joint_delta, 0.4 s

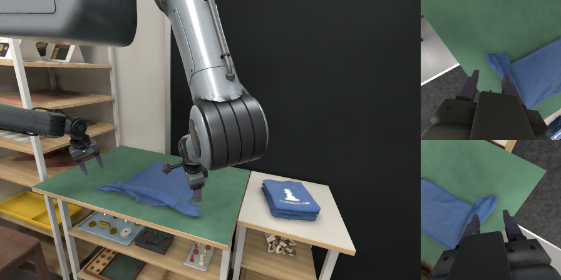R joints -31 29 -23 110 -2 -55 92, 253 -236 131, 29 1 -96, -77 -58 -24, 53. L joints -37 2 -3 110 1 -56 56, 254 234 131, 29 -1 -96, 78 -58 24, 53. Torso joints 696. Base. Camera -373 -460 571, 91 26 -33, 30 -95 7

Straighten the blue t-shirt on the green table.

R532538443528493454415505 L505574417529547463414505 B500500500
